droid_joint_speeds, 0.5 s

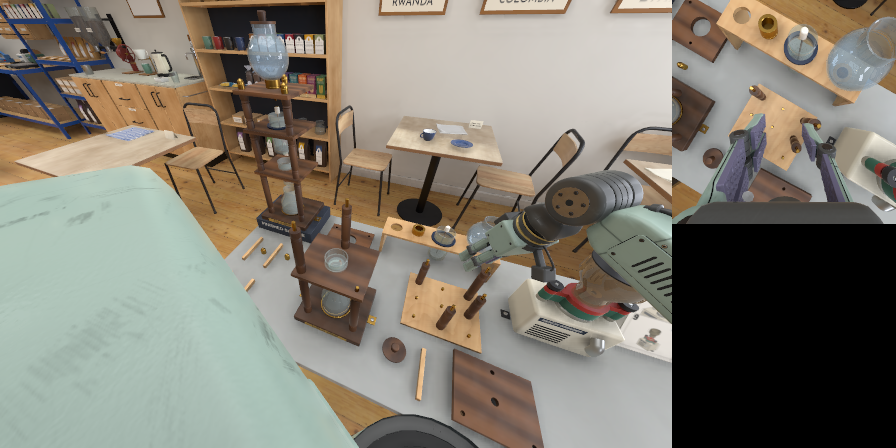R joints 57 97 -72 117 103 -83 7, 686 84 206, 19 28 -94, 82 -57 -1, 46. Torso joints 618. Base. Head 48 42. Camera 212 62 615, 50 55 -67, 74 -67 0

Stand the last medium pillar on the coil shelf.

[-0.05, 0.04, -0.13, -0.17, -0.16, 0.06, 0.31, 0.61, -0.002, 0.000, 0.000, 0.000, 0.00, 0.00]
